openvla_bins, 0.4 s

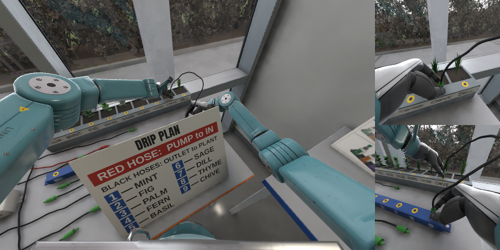R 2 -32 675, -58 71 41, -46 -70 55, 1, tips 14 35 124, 16 58 126, 7 45 63. L -95 -160 725, 52 27 81, 53 64 -56, 1, tips 16 -36 124, 19 -57 126, 6 -46 62. Base. Head 0 50. Camera 555, 0 -64 -76

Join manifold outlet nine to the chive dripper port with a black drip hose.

128 133 132 128 128 128 0 129 132 126 130 125 126 128 128 128 128 132 132 128 128 128 0 129 126 126 129 130 126 128 128 128 128 128 128 128 128
